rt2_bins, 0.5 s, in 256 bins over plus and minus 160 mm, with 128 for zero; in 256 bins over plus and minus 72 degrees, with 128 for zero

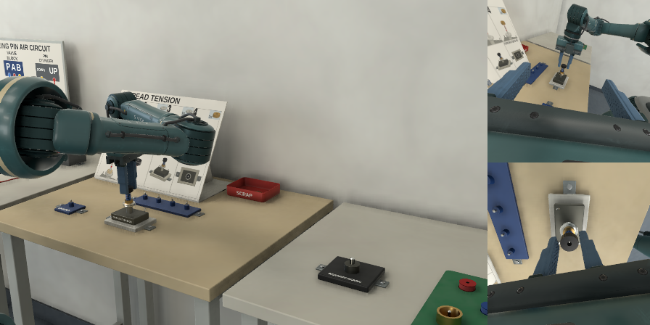R 436 -166 100, -1 -1 -100, -100 -3 2, 32. L 456 165 242, -3 -100 -7, -100 2 6, 110. Base. Camera -757 -913 574, 90 33 -29, 34 -94 -1

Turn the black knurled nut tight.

0 127 128 128 130 128 232 181 128 128 128 128 128 128 0 128 128 128
